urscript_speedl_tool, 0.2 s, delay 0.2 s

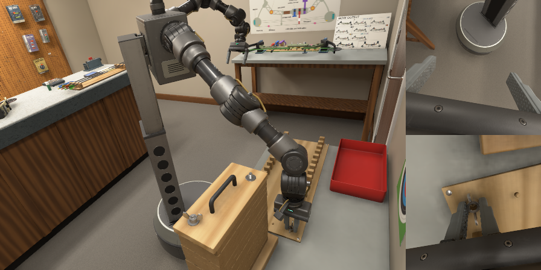R 203 769 606, 0 100 0, -85 0 52, 19. L 146 440 1620, -32 85 -43, -80 0 60, 110. Base. Camera 785, -7 50 86, 99 14 0

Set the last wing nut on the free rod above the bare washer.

speedl(in_tool([-0.003, -0.004, -0.169, 0.00, 0.00, 0.00]), a=5) # right
rq_move(255) # right
speedl(in_tool([0.000, 0.000, 0.000, 0.00, 0.00, 0.00]), a=5) # left
rq_move(0) # left
set_base([0.000, 0.000, 0.00])
